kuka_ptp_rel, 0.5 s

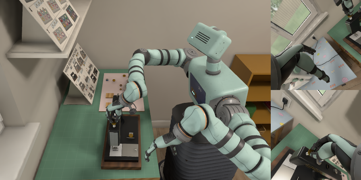R joints 114 17 -77 73 107 -118 139, 550 93 269, -1 0 -100, 94 -35 -1, 5, tips 13 30 104, 20 48 105, 6 47 105. L joints 14 94 31 125 122 -106 74, 412 364 343, 0 0 -100, -100 0 0, 81, tips 13 10 103, 18 -89 104, 3 -90 105. Torso joints 190. Base. Camera 604 809 966, -16 -79 -59, -98 18 3

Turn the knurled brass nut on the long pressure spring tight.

R: PTP_REL {A1 1.86, A2 -0.54, A3 -1.11, A4 -1.51, A5 3.28, A6 -1.92, A7 3.79}
R: GRIP(5.9)
R: SET_middle({middle_x 0.0, middle_y 1.0, middle_z -0.1})
L: PTP_REL {A1 -0.09, A2 0.08, A3 0.31, A4 0.31, A5 0.18, A6 -0.18, A7 0.38}
